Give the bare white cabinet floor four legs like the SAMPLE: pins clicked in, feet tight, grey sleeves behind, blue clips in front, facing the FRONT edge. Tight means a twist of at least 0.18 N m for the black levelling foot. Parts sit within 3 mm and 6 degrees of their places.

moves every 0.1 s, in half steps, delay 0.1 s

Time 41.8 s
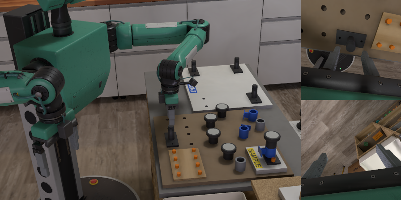C529 R434657456500600500546500589110e343614473 L511709584500600500506500400048e544650671

L501556503
L501554503
L499542502
L496528503
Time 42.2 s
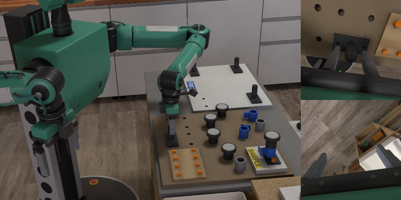C529 R434657456500600500546500589110e343614473 L511721584500600500506500400048e544656671

L496516503
L499504502
hold
hold
L499498502500498500466
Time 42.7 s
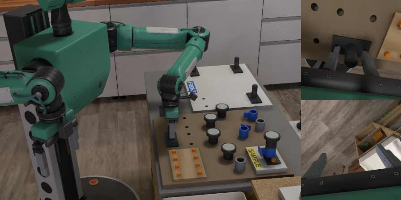C529 R434657456500600500546500589110e343614473 L511724584500600500506500400048e544659671

hold
L499498502500500500500
hold
hold
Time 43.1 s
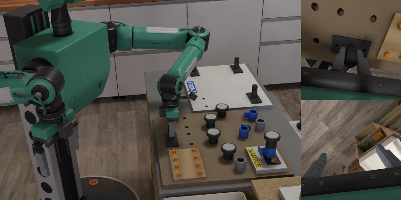C529 R434657456500600500546500589110e343614473 L511724584500600500507500400024e544659670

hold
L500486504
L502466505
L509454521
L523454549
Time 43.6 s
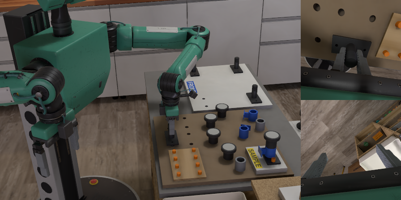C529 R434657456500600500546500589110e343614473 L511720584500600500507500400024e544657671

L536460575e492470589
L542470590
L546480594
L546486594
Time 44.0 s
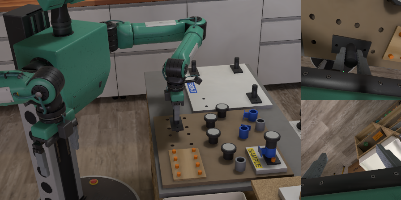C529 R434657456500600500546500589110e343613473 L518712598500600500507500400024e542651688

L545490596
L547494597
L547498597e450496598
L547500597e446492593
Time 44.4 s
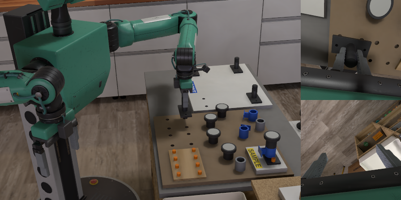C529 R434657456500600500546500589110e343614473 L528710619500600500507500400024e533651712

L547502597e443496583
L548502595e441500577
L543504591e443500569
L540506584
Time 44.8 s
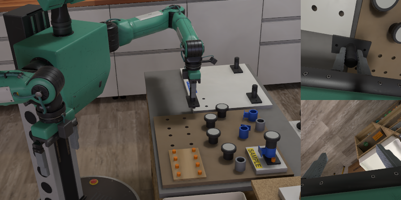C529 R434657456500600500546500589110e343613473 L538711640499600500506500400024e520650731

L533508569
L525508550
L515506531
L506502515
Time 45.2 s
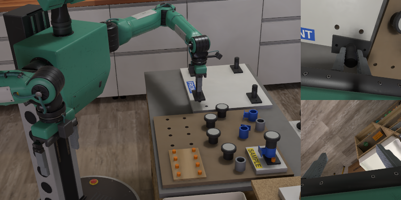C529 R434657456500600500546500589110e343613473 L546713655499600500506500400024e511650741

L501500503
hold
hold
hold
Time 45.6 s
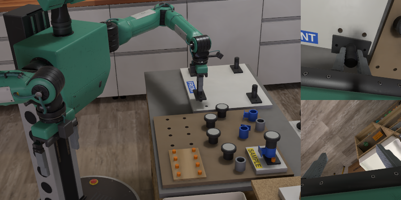C529 R434657456499600500546500589110e343613473 L547713657499600500507500400024e510650742

hold
L497498498
hold
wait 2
L523512504498500508500
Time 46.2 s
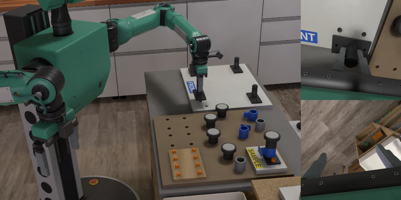C529 R434657456499600500546500589110e343613473 L546713657499600500507500400024e510650742

L544526506498498515500
L540532506498498520500
L523528504497500517500
L508520502500500509500
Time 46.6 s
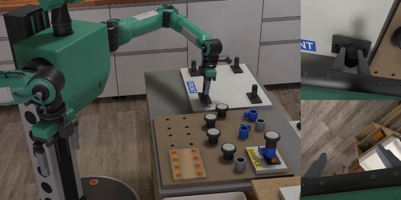C529 R434657456499600500546500589110e343613473 L554719657488599499507500400024e514651739

L501512503
L495506504
L494504503
L496504500
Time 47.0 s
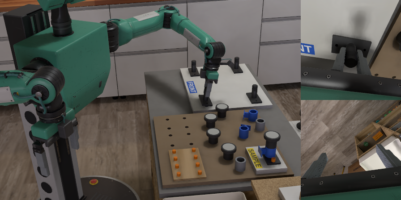C529 R434657456500600500546500589110e343613473 L554721658486599499507500400024e515652737

L497502496
L499500497
L502500501498500499500
L501498503498500495500
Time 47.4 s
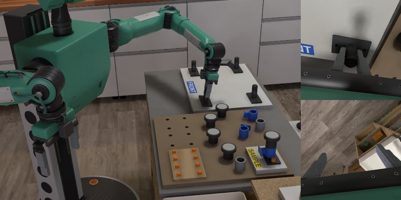C529 R434657456500600500546500589110e343613473 L554722657485599499507500400024e515653737

L501498503500500491500
L499500502501500487500
L496502503501500482500
L495504502501500482500
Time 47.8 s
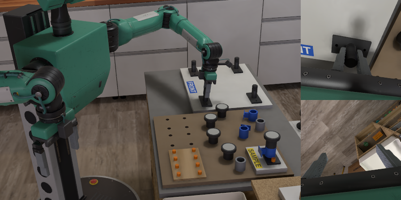C529 R434657456500600500546500589110e343613473 L554722657492600499507500400024e514652738

L493504501501500487500
hold
hold
hold
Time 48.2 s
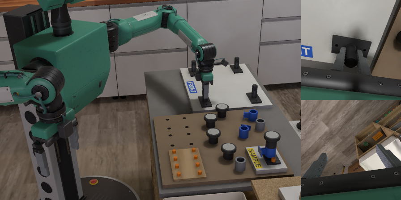C529 R434657456500600500546500589110e343613473 L553723657500600500507500400024e512652740

L497500501498500499510
L497498501
hold
L500494500
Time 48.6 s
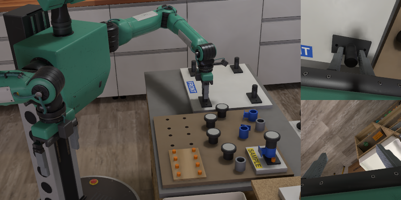C529 R434657456499600500546500589110e343613473 L553723657500600500507500400034e512652740

L499478502
L499458502
L499432497500506500500
L497416489500514500500e507480495
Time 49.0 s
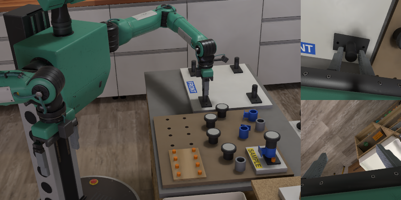C529 R434657456499600500546500589110e343613473 L553717657500600500506500400034e512652741

L490424465500522500500e524480477
Re504496500 L482444437500526500500e542484457
L477470414502528501500
L475488401500528500500
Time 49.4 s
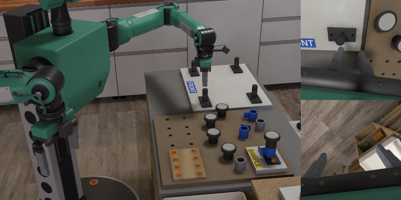C529 R434657456499600500546500589110e343613473 L551702647501600500490500401034e516648736

L474498399500528500500
L474500399500528500500
L474500399499528502500e555494409
L474498399497528501500e549492404
